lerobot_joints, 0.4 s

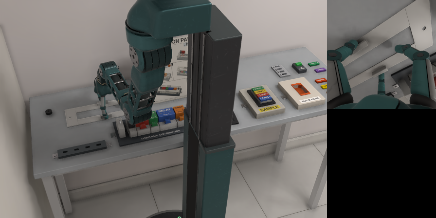R joints 77 17 86 5 -67 160, 167 -445 24, -14 0 -99, -49 87 7, 104, tips 0 -69 152, 39 22 153, -58 34 153. Torso joints 766. Base. Camera 316 968 1159, -21 -74 -64, -96 29 -2
{"j1.pos": 77.5, "j2.pos": 16.5, "j3.pos": 86.4, "j4.pos": 5.2, "j5.pos": -66.8, "j6.pos": 159.7, "grip.pos": 71, "thumb_x.pos": 0.0, "thumb_y.pos": -69.2, "thumb_z.pos": 152.2, "index_x.pos": 38.8, "index_y.pos": 22.4, "index_z.pos": 152.9, "middle_x.pos": -58.2, "middle_y.pos": 33.6, "middle_z.pos": 152.8, "t1.pos": 766.0, "forward.pos": 0.0, "left.pos": 0.0, "turn_left.pos": 0.0}

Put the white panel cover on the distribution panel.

{"j1.pos": 77.5, "j2.pos": 17.8, "j3.pos": 95.2, "j4.pos": 4.9, "j5.pos": -76.7, "j6.pos": 160.6, "grip.pos": 60, "thumb_x.pos": 0.0, "thumb_y.pos": -55.5, "thumb_z.pos": 153.0, "index_x.pos": 39.5, "index_y.pos": 22.8, "index_z.pos": 153.1, "middle_x.pos": -42.7, "middle_y.pos": 22.6, "middle_z.pos": 152.8, "t1.pos": 766.1, "forward.pos": 0.0, "left.pos": 0.0, "turn_left.pos": 0.0}
